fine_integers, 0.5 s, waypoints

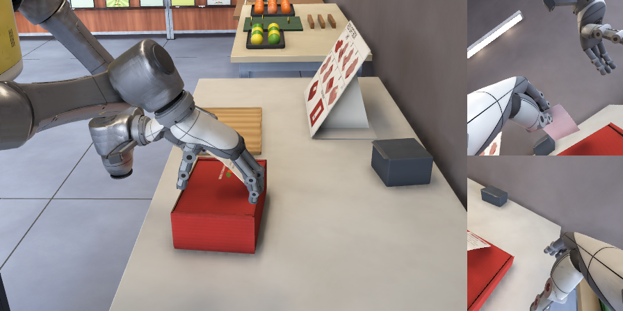R 577 -232 205, -6 15 -99, 99 -10 -7, 104, tips 9 -10 133, 24 108 136, 6 113 135, -11 113 132. L 556 -29 187, 85 -8 -52, -52 5 -86, 0, tips 17 -44 133, 25 -55 135, 7 -58 134, -12 -56 130. Base. Camera 653 -1010 627, -6 90 -43, 100 5 -3
57717,-23207,20547,-22197,-20062,-824,10370,881,-993,13258,2449,10805,13615,645,11318,13543,-1116,11337,13160,55580,-2946,18721,-15333,16844,-9490,0,1750,-4381,13341,2463,-5543,13478,668,-5806,13406,-1182,-5552,13037,0,0,0

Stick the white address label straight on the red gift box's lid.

57718,-23186,20547,-22181,-20065,-810,10344,873,-1051,13269,2485,11277,13474,650,11319,13595,-1112,11269,13156,54575,-3105,18290,-15108,16769,-9626,0,1251,-5376,13019,2312,-4976,13161,643,-5533,13255,-1185,-5565,13044,1,-4,-4
